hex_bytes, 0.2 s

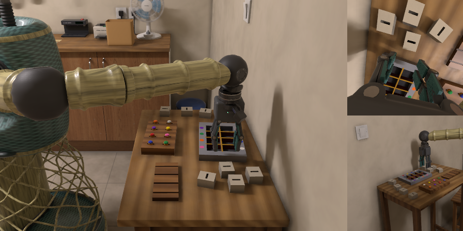R 158 495 805, 0 100 1, -100 0 1, 54. Camera 571, 0 45 89, 100 0 0

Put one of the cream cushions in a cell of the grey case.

9B980E8487FD8047BA849
